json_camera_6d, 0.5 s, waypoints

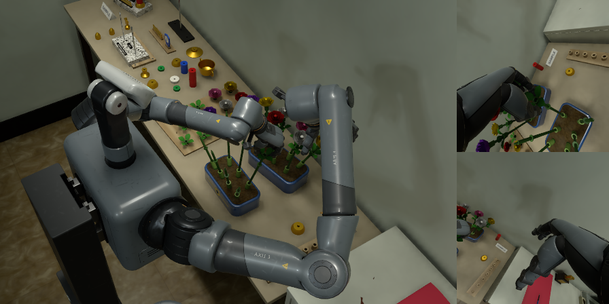R 232 -29 1307, -1 65 76, 83 -42 37, 96, tips 17 -13 122, 29 106 124, 6 107 125, -18 107 121. L 116 3 1693, -21 50 84, -98 -5 -21, 10, tips 17 -27 123, 25 -63 124, 6 -45 63, -14 -43 56. Base. Camera 2333, 1 -65 -76
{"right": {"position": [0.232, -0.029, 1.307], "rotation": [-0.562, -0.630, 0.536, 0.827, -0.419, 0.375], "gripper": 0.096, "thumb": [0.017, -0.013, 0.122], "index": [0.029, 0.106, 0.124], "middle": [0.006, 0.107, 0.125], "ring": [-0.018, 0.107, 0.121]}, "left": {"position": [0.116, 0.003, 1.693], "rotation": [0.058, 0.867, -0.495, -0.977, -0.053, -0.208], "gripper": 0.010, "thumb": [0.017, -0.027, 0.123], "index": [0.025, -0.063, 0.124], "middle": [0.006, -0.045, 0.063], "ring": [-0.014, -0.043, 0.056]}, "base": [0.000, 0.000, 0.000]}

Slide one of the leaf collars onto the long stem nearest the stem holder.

{"right": {"position": [0.232, -0.029, 1.307], "rotation": [-0.562, -0.630, 0.536, 0.827, -0.419, 0.374], "gripper": 0.096, "thumb": [0.017, -0.013, 0.122], "index": [0.029, 0.106, 0.124], "middle": [0.006, 0.107, 0.125], "ring": [-0.018, 0.107, 0.121]}, "left": {"position": [0.111, 0.009, 1.704], "rotation": [0.058, 0.867, -0.495, -0.977, -0.053, -0.207], "gripper": 0.000, "thumb": [0.019, -0.037, 0.121], "index": [0.024, -0.053, 0.122], "middle": [0.006, -0.045, 0.063], "ring": [-0.013, -0.043, 0.056]}, "base": [0.000, 0.000, 0.000]}
